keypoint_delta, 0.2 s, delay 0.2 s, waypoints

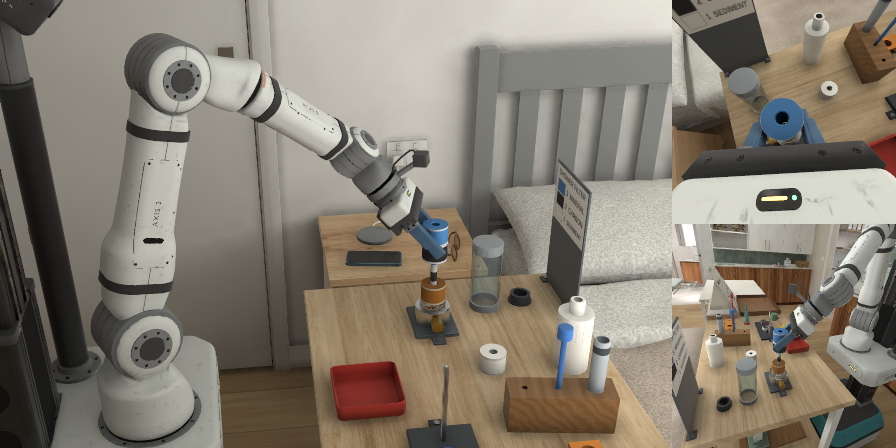R 163 666 1237, 66 74 -12, -19 1 -98, 42. Camera 1612, -1 45 89, 100 3 0

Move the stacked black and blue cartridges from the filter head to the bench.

R464476517495499508507499518
